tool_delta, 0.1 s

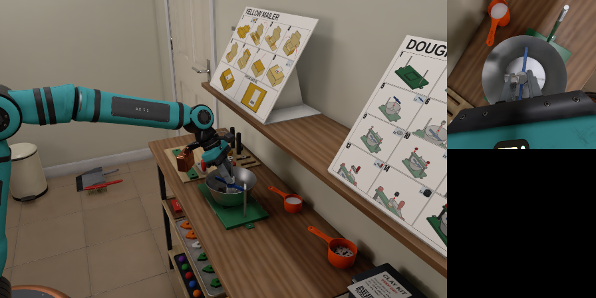R 8 623 1025, 46 87 -18, -38 0 -93, 23. Base. Camera 722, -1 45 89, 100 2 0

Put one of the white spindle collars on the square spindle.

R498500503500500500478 B500500500
